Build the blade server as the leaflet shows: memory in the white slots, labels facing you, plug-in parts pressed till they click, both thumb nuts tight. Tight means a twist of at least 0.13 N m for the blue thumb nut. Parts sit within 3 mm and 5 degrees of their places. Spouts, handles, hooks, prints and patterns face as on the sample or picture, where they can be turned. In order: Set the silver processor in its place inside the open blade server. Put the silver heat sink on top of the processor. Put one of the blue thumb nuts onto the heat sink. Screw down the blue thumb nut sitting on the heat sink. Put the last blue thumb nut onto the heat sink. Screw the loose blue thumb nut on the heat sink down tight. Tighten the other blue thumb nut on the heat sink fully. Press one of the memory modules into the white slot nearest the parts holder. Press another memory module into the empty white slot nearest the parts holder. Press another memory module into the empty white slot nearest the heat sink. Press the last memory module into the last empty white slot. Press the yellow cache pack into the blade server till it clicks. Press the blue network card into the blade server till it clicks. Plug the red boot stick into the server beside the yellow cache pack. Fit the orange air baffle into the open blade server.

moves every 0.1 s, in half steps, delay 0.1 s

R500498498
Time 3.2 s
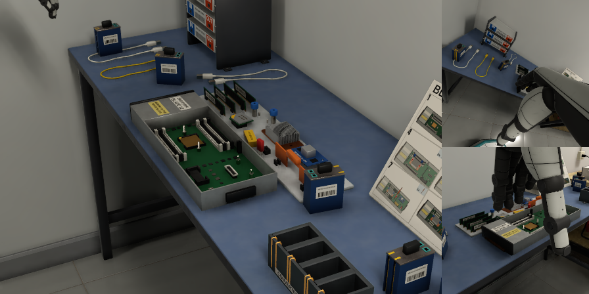C530 R359657716501600500598499519136t521485675i530648677m506649678r482650673l460647646e316581603

B504499500
B515497500
B529494500
B542492500
B551490499
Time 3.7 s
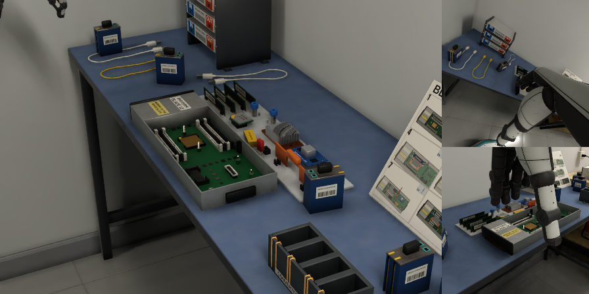C530 R370657716501600500598499519136t521484675i530648677m506649678r482650673l460647646e327581603

B557489499
R502500498 B558488499
B554489500
B548490500
B539493500
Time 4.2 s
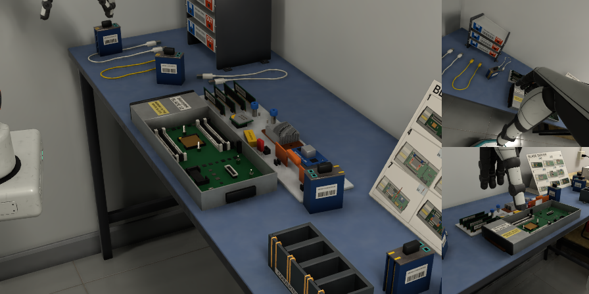C530 R401658716501600500598499519136t521484675i530648677m506649678r482650673l460647646e358581603

B526495499
B511498499
hold
hold
hold
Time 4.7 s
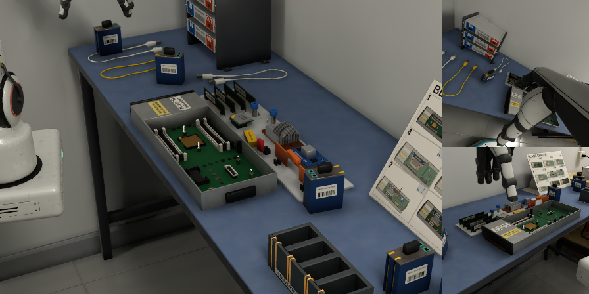C530 R408657716501600500598499519136t521484675i530648677m506649678r482650673l460647646e365581603

hold
hold
hold
hold
R500502498
R500514498e500516500
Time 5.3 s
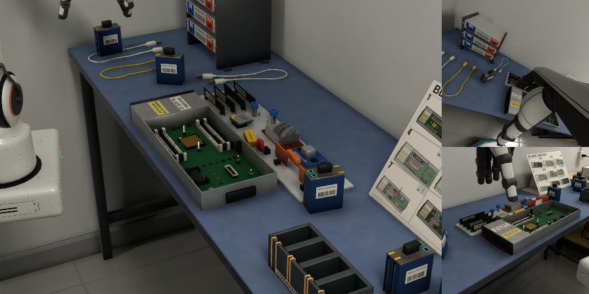C530 R408658716501600500598499519136t521484675i530648677m506649678r482650673l460647646e364581603

R502532498e500534500
R502544498e500544500
R502550498e500544500
R500548498e500542500
R500544498e500542500
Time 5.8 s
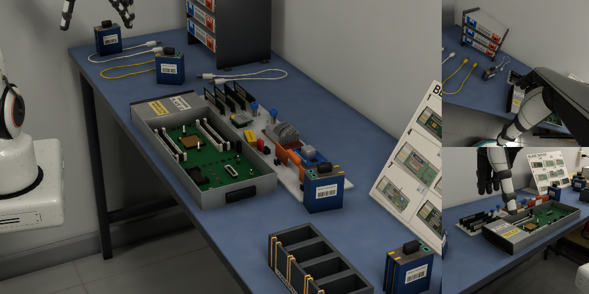C530 R408667716501600499598499519136t521484675i530648677m506649678r482650673l460647646e364589603

R500534498e500542498
R501520496e500534498
R502504498
hold
hold
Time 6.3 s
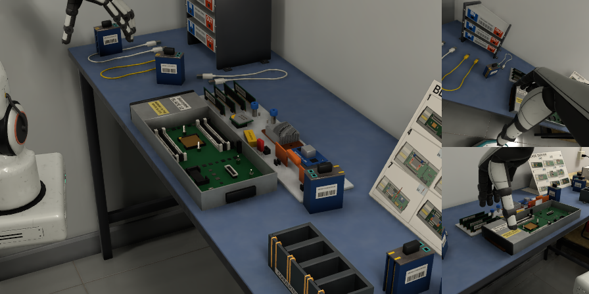C530 R408675716501600500598499519136t521484675i530648677m506649678r482650673l460647646e364598603

hold
hold
Ri499500500m500497500
Ri497500500m500473498r500485502l500497502
Ri494500500m501438479r501441491l502469509
Ri493500499m502425446r502417458l509424494
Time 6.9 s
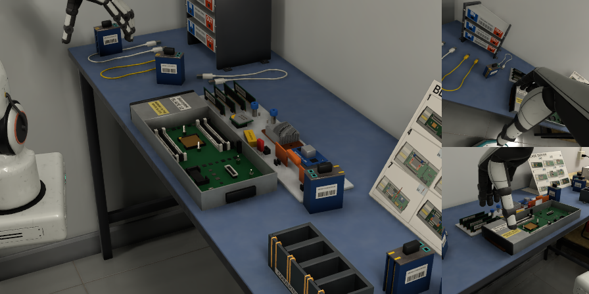C530 R408674716501600499598499519136t521485675i529648677m506640678r482646673l460646646e364598603

Rm503447440r503432425l510415454
Rm502479459r502471436l506448436
Rr501495468l501487452
Rm500499491l500502483
Ri500501500r501500497l501502492
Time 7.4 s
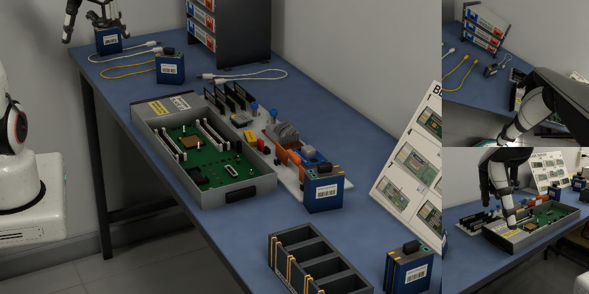C530 R408674716501600499598499519097t521484675i522643678m509562612r485557597l469554593e364598603

R507500494t500506501i500496500
R516502490500498500500t500511501i500490500
R534506487500496500500t500514501i500488500m500500499
R551512481500494500500t500513500i500489500
R572516472502492500500t500512500i500488500
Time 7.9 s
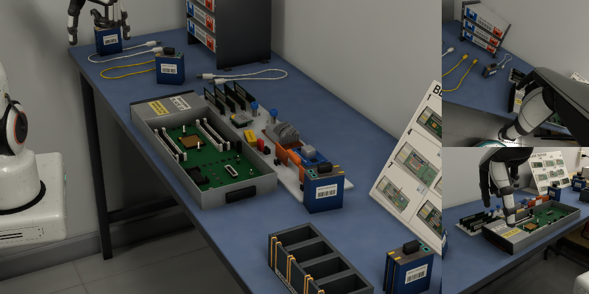C530 R412675715501600499598499520080t522496677i522633678m509562606r486557594l470556585e364598602

R585518467502490500500t500512500i500488500
R595520465502488500500t500513500i500489500
R595520465502488498500t500512500i500488500
R594520463502490498500t499510500i499488500
R596520463502490498500t500510500i500488500
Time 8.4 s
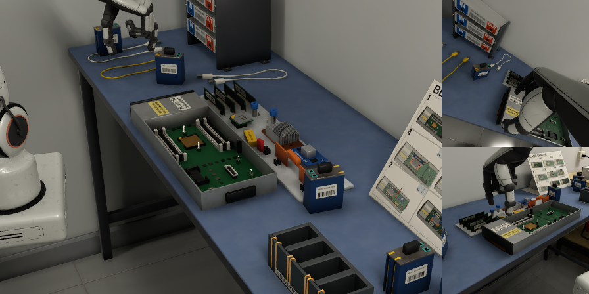C530 R434681707499600499595501530051t522516677i522614678m509562605r486557594l470556585e361598600

R597520465501488496500t500510500i500488500
R597520465501488496500t500510500i500487500
R597520465502490498500t500510500i500487500
R596520463502490498500t500510500i500487500
R594520463501490496500t500511500i500493500
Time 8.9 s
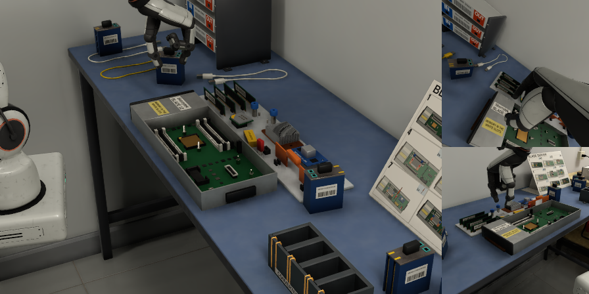C530 R463688697499600499591502541023t521533677i522592679m509562605r486557594l470556585e366597609

R596520463501490496500t500511500i500494500
R587518467501490496500t500511500
R578516471501492496500t500503499i501492498m500500499l500500499
R559512477502494498500t501514495i503483494m500500496r499501496l500500497
R537508484502496498500t500501500i500499500m500500501r499500500l501500500
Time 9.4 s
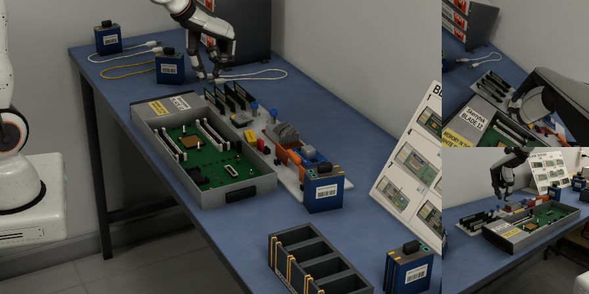C530 R486693689499600499587501550003t522547676i523581677m509562605r486557593l470556584e377599616

R518502490t500508499i500497499m500500499r500500499l500500499
R505498495t501512497i501492497m500500496r500501496l500501497
Rt500497501i499507501m500500501r500500501l500500501
hold
Rr500500503
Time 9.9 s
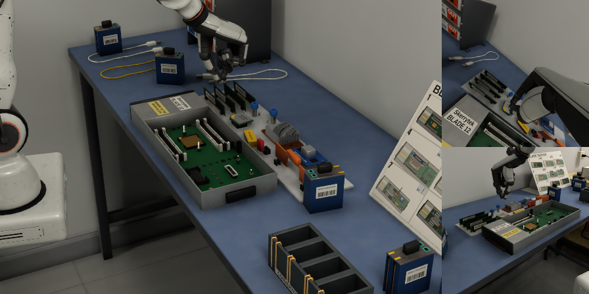C530 R490694687500600500586500551000t522554675i523578676m509562603r486557591l469556583e379599616

Ri499504501r500500501
hold
R497496497
hold
hold
hold
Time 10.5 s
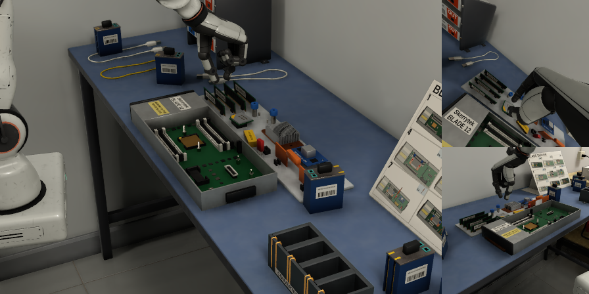C530 R490694687501600500586500551003t522549676i522584678m509562605r486557593l470555585e378599616

R502502498
R503506497500498500500
R507512496
R511518496500498500500
R513524495
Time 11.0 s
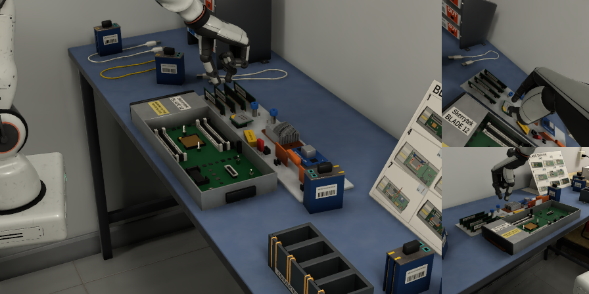C530 R491696687500600500585500552003t522549676i522584678m509562605r486557593l470555585e380599617

R511528496500498500500
R507524496
R503520495
R499512496
R498506498
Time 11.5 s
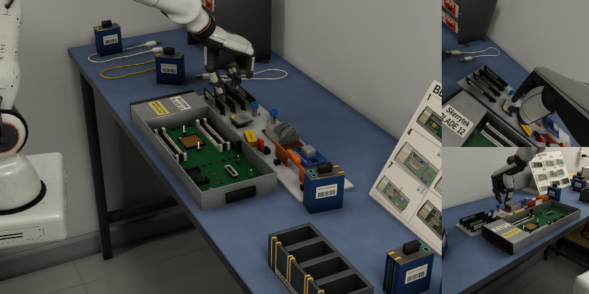C530 R493703686500600499585500553003t522549676i522584678m509562606r486557593l470555585e384600619

hold
hold
hold
R497500497t500495500i500505500
hold
R500502498i499504500
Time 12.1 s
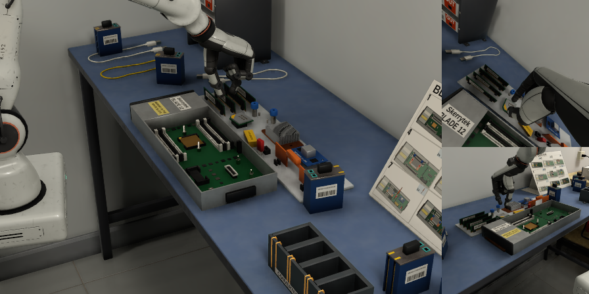C530 R493703686500600499585500553008t521545676i522587678m509562606r486557593l470555585e384600619

R500504498
R498504498
R498502498500500498500
hold
hold
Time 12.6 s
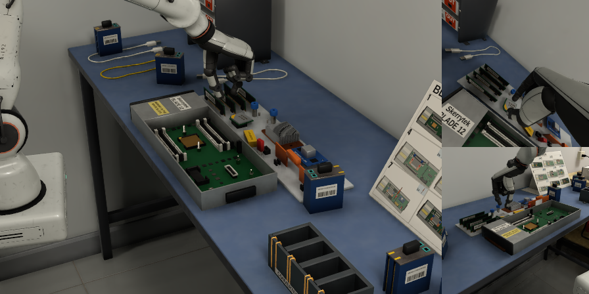C530 R493705687501600499585500553010t521544676i522588678m509562606r486557593l470555585e384600619

hold
R500500498
Ri500501500
Rm499500500
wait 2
R498500498i501501500
hold
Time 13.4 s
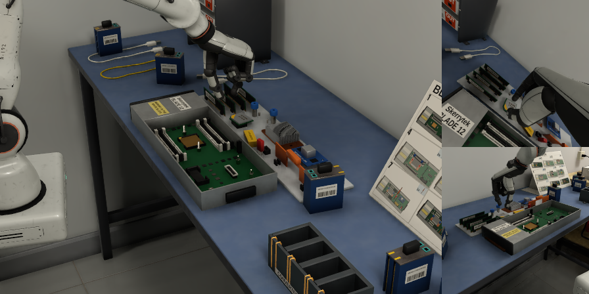C530 R493705687501600499585500553010t521544676i522588678m508562606r486557593l470555585e384600619

Rm499500500
Ri500501501
hold
Rm499500500
hold
R499500496i501500500
Rm499500500
R500500498i501500500
Ri501500500
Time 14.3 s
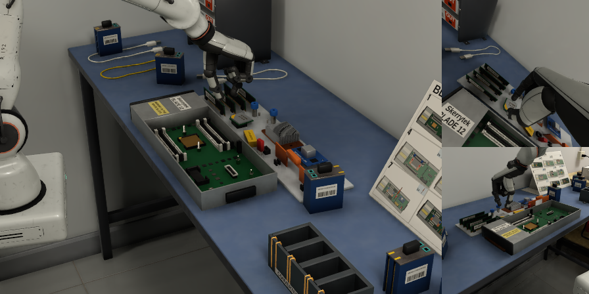C530 R493705686501600499585500553010t521544676i525589678m506562606r486557593l470555585e384600619

Rm499500500
R498498498
Rt500502501i500497500
Rt500504501i500495500
Rt500505500
Rt500506500i501495500
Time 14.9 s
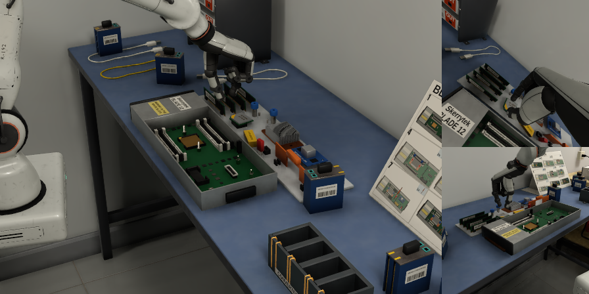C530 R493705687501600499585500553005t522547677i526584679m505562606r486557593l470555585e384600619

Rt500506500i501495500
Rt500505500i501495500
Rt500506500i500495500
Rt500506500i500495500
Rt500505500i500495500
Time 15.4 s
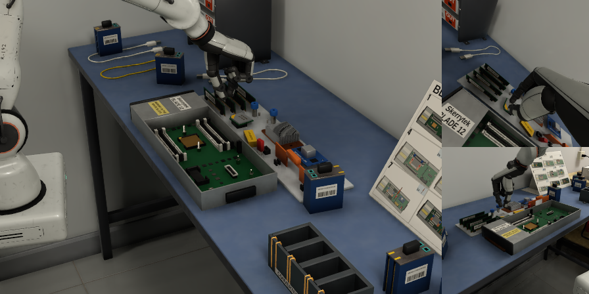C530 R493705687501600499585500553000t522556677i527577679m505562606r486557593l470555585e384600619

Rt500504499i499496499m501500499
Rt500510496i500490496m502500496r500500497l501500498
Ri501490497m502499495r500500496l501501496
Rt500504499i500495499m501500495r500500496
Rm501500496r500500496l501501496
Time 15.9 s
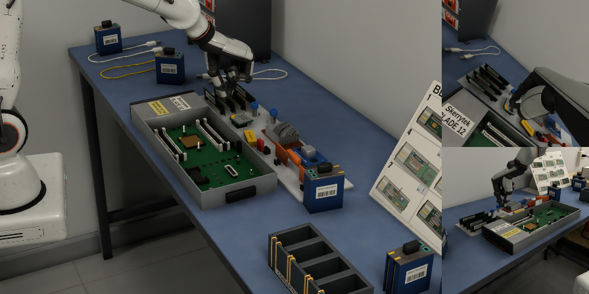C530 R493705687501600499585500553000t521558676i527574679m507562601r486557590l470556581e384600619

Rm501500496r500501496l500501497
Rt500504499i500497499
Rm501500500r500501500l500500501
Rm500500502r500500502
Rl501499502
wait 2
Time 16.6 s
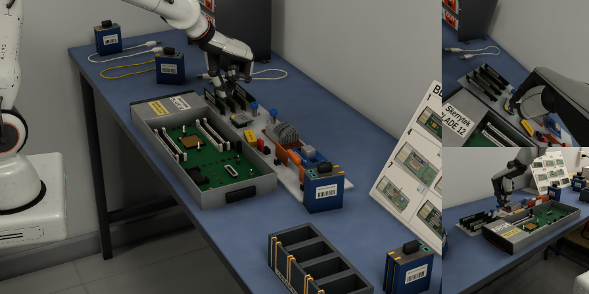C530 R493705687501600499585500553000t521558677i527574679m509562599r486558588l470556580e384600619

hold
hold
Ri501497499m501500500
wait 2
Rt501504498l500500499
Rm500500499r500501499
hold
R501500496t500503499
R513506493502498500500t500499499i500501499m500500502r499500501l501500501
R524512489t500493500i499507500m500500505r500498504l500500502
R528514488t500490500i499511500m500500507r500498505l501498504
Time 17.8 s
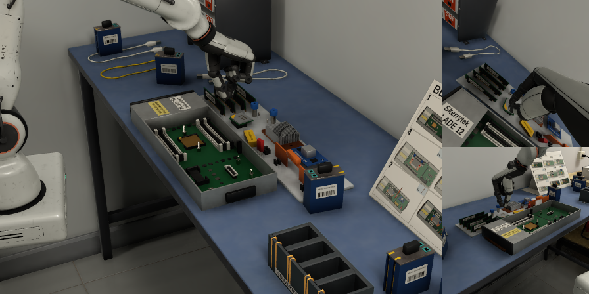C530 R495706686501600500584499554000t521557676i527574679m509562599r486558588l470556580e385601619

R524512489i498510500r500499504l501499504
R513506493t500496500i498505500r500500503l500500503
Ri498501500
Ri498500500
hold
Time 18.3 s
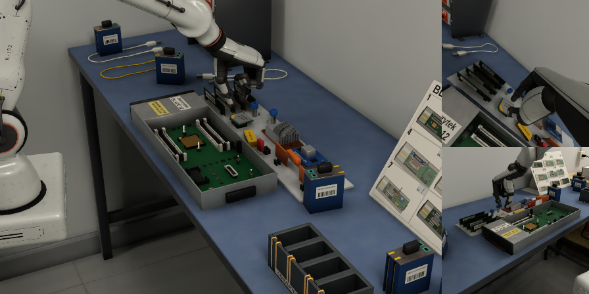C530 R500709684501600500584499554005t521548676i525586678m509562605r486557594l469555585e390602621

hold
R500502500t500501501
R502508502i499499500
R505516503t500501500
R505522503
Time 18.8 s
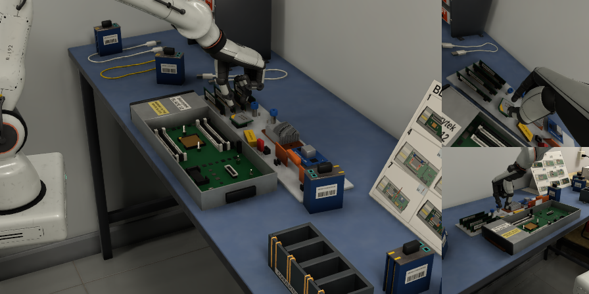C530 R501711685501600500584499554004t521548677i523585678m509562605r486557594l469555585e391602621

R505526503
R504528501
R502524500
R500516500
R500510498
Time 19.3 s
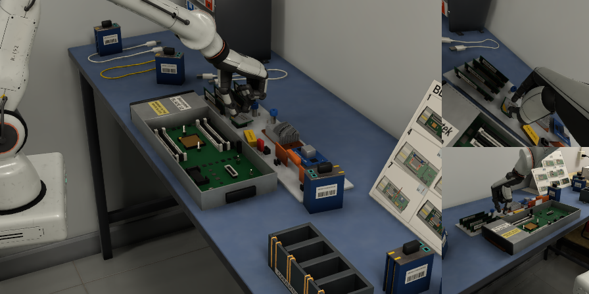C530 R502718686501600500584499554003t521549676i522584678m509562605r486557594l469555585e395604623

R498504498
hold
hold
R500498498t500499500i499501500
R500500498t500494500i499506500
R500502498500500502500
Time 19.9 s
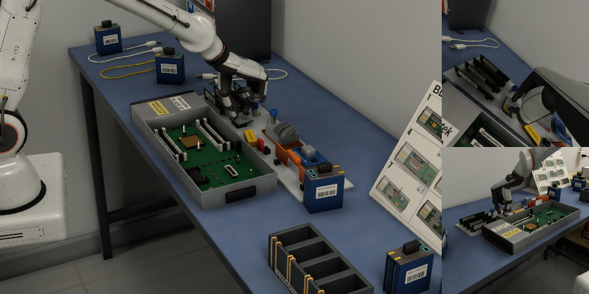C530 R502719686501600500584499554004t521548676i522585678m509562606r486557594l469555585e395604624

R500504498
R500502498
R497502497
hold
R498502498
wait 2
Rt500501501i500497500
Rt500504501i500494500
hold
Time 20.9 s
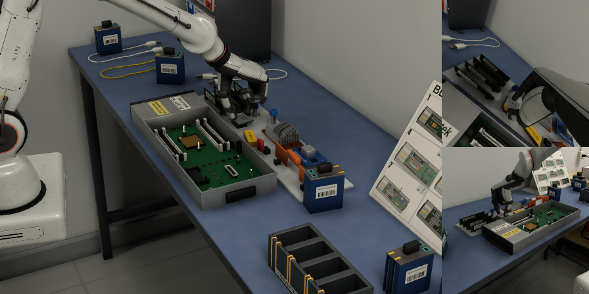C530 R502720686500600500584500554011t521543676i522589678m509562606r486557594l469555585e396605624

Rt500506500i501493500
Rt500508499i501492499
Rt500509499i501492499
Rt501504499i501496499
Rt501510497i502490497m500500498r500501498l501500498
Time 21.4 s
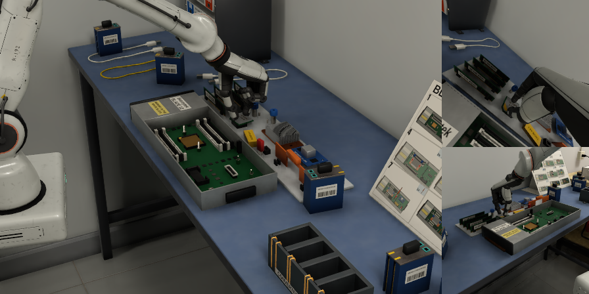C530 R502719686500600500584500554005t521547678i522583679m509562606r486557594l469555585e396604624

Rt502516495i503484495m500499495r500500496l501501496
Rt502521493i503480493r500500496
Rm500500495r500500496l501501496
Rm500500495r500500496l501501497
Rr500500496l501501497
Rm500500496r500501496l500501497
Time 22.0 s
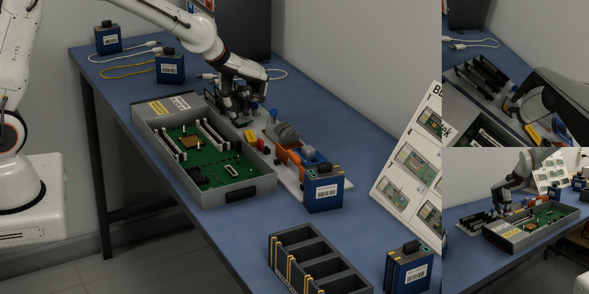C530 R502719686500600500584499554004t521547677i522583679m509562598r486557587l470557579e396604624

Rm500500496r499501496l500500497
R497504497m500500496r499501496l500501497
R497498497m500500496r499501496l500501497
R497488497
R498472498m500501497r500502498l500501498
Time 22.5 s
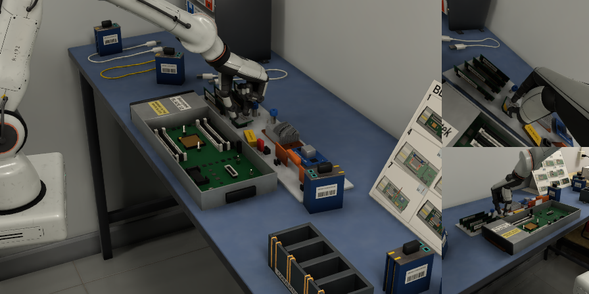C530 R502719686500600500584500554004t521547677i522583679m510562592r486558581l469559574e396604624

R495456497
R485450489
R473456477500502500500m500501499r499502499
R453470463500506500500
R439482452500508500500
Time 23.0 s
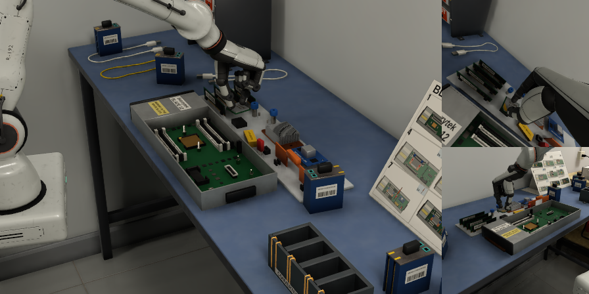C530 R499709684500600500585500553005t521547677i522583679m510563590r486560580l469560572e389602620

R426494440500510500500
R418500434500510502500
R419506438500510502500
R424512443498510502500
R441522455
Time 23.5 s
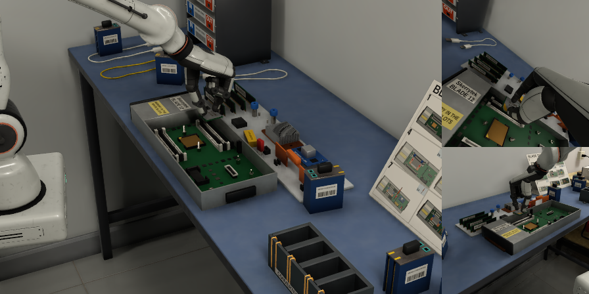C530 R480708669501600502589498545005t521547677i522583679m510564589r485561579l469560572e368597610

R461530470498504502500
R480538482
R492536491
R497528497
R500518498498500500500
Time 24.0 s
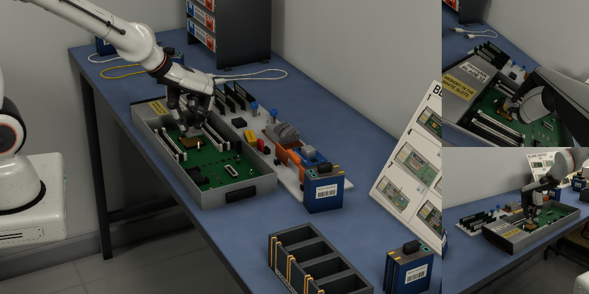C530 R470716662501600501591499542005t521547677i522583679m510564589r485561579l469560572e362598607

hold
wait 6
R500500498
hold
hold
hold
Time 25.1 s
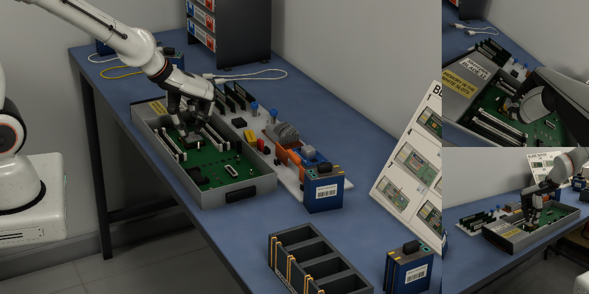C530 R470719661500600500591499542005t521547677i522583679m510564589r485561579l469560572e364597608

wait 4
R498500500500502500500
hold
R498502500
R500506498
R500508498
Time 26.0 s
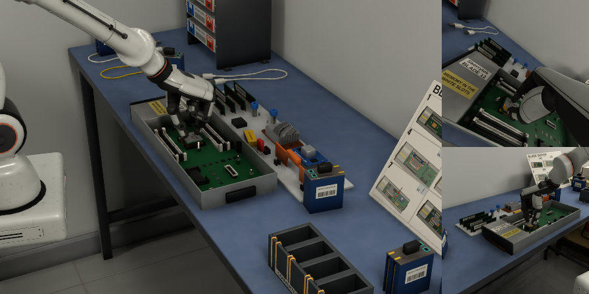C530 R470720662500600500591500541005t521547677i522583679m510564589r485561579l469560572e364597608

R500508498
R500506498
hold
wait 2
Rt502519494i503482493m500500501r500500501l501499501
Rt501510496i501491496m499500503r501497504l502497503
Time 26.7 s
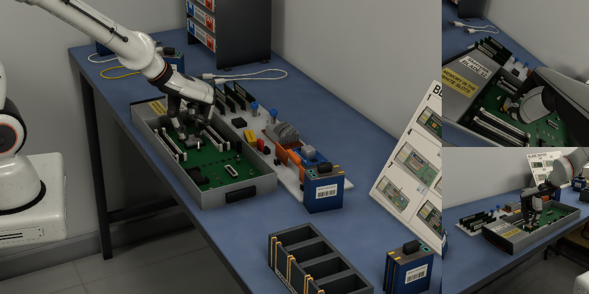C530 R470721662500600500591499541005t521547677i522583679m510564589r485561579l469560572e365597609

R500498500t501501499i500502499m499499508r500499507l501498506
Rt500498499i499506499m500498509r500498508l501498507
Rt500498500i499506500m500499506
Rm500500503r500500503l500499502
R498498498i500501500m500500503r500500503l500500502
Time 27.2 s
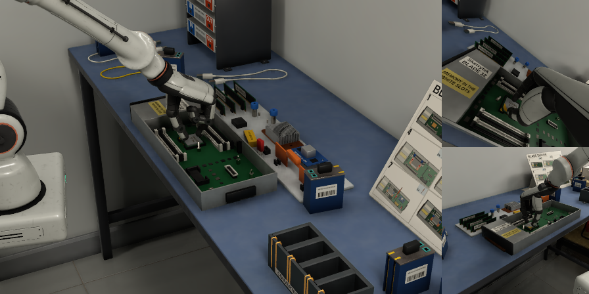C530 R470721662500600500591500541009t521545676i522588678m509562599r486558588l470556580e365597609

R498492498m500500503r500500503l500500502
R500484498m500500503r500500503l501500502
R500470498m499500503r500499502l501500502
R500460498r500499502l501500502
R500454498m500500502
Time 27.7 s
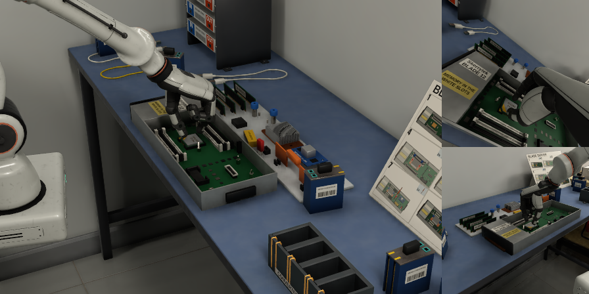C530 R470718662500600500591499541010t521544677i522589678m509562603r486558593l470556583e363597607

R500456500
R500466500m500500501
R500480498
R500490498
hold
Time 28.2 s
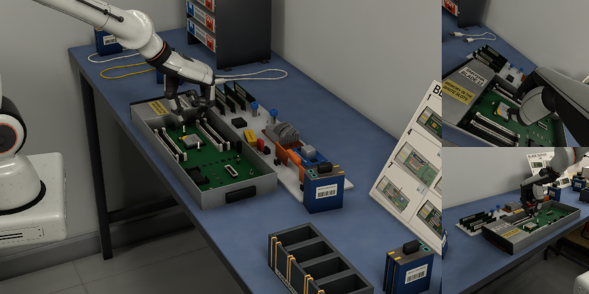C530 R470708662501600500591499541010t521544677i522589678m509562605r486557594l470556584e357598605

hold
R500500500
Rt500494501i500509502m499500506
Rt500476504i502524504m498506532
Rt501460502i505538502m497539561
Rt501451497i508544498m499572560
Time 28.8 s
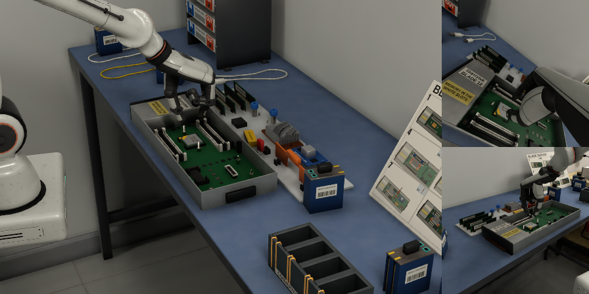C530 R470708662500600500591500541024t521535679i523600681m508562617r486557594l470556584e358598605

Rt500464495m502569535
Ri507518496m502546509
Rt500494498i504507498m502522500
hold
hold
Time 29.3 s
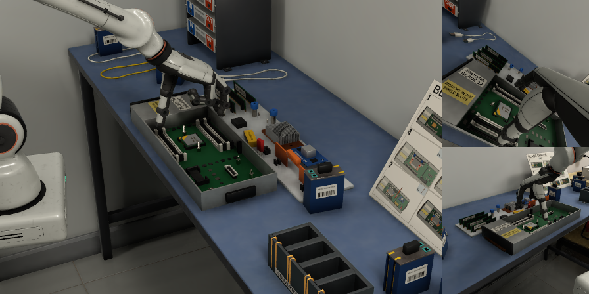C530 R470708662500600500591500541136t521485675i533645678m509645678r486557594l470556584e358598605

R512500499t500505501i500499500m500498500
R528500498t500512502i500492501m500492501
R551500499t500517501i500487500m500487500
R574498501t500514500i500488500m500488500
R592500501t500511500i500489500m500488500
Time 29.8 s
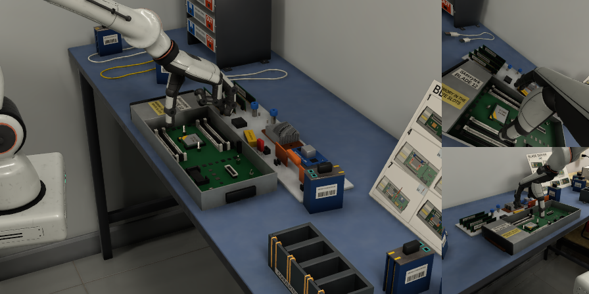C530 R476708662500600500591500541122t521497677i533639678m509641678r486557594l470556584e363597608

R604500500502502498500t500511500i500488500m500488500
R609500501t500514500i500488500m500488500
R609500501i500489500m500488500
R609500501t500503500i500495500m500489500
R606500500501502496500t500502500i500495500m500495500
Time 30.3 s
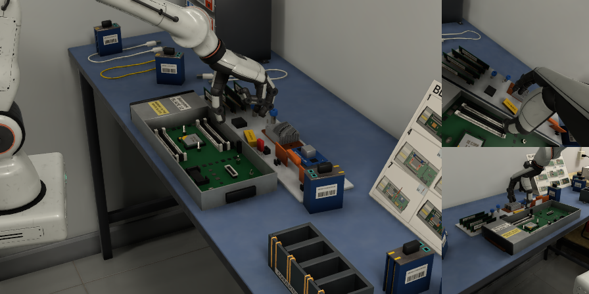C530 R504709663499600500591501541082t521517676i533619678m509621678r486557594l470556584e387600616

R592500501501502494500t500499500i500499500m501500500
R574500501t500507500i500496500m500499500r500500498l500500499
R549500500t500501500i500499500m500499500r499500500l500499500
R526502498t500507500i500496500m500495500r500500498l500500499
R510500500t500498500i500499500m500499500r500500501l500500501
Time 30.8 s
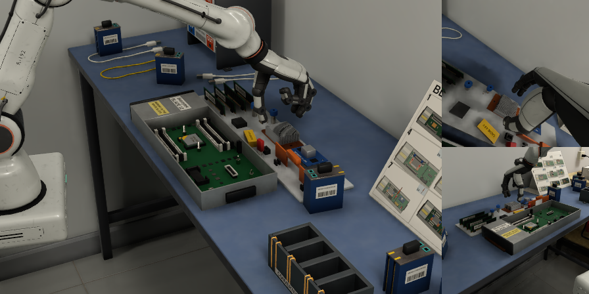C530 R527709663500600500592500540073t522521677i533614678m509615678r486557593l470556584e405608619

hold
Ri500501500
Rl501500500
hold
hold
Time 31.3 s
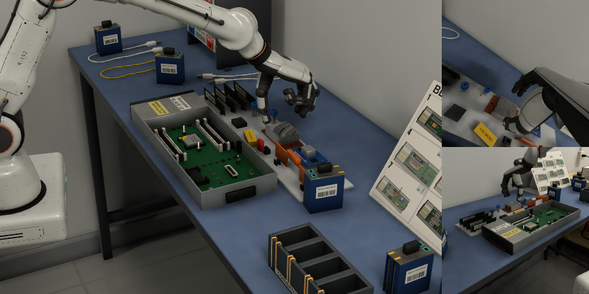C530 R528710663502600501592498540073t521519677i533614678m509614678r486557594l470556584e406608620

R498502498
R498508498
R498518498
R496526499
R495532497
R497532497
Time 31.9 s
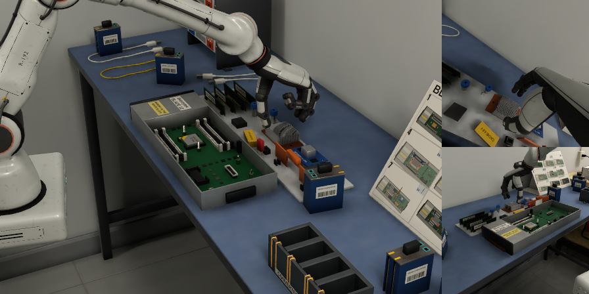C530 R528715663502600501592498540073t521519677i533614678m509614678r486557594l470556584e408609620

R498528498
R498522498
R498514498
R498506498
hold
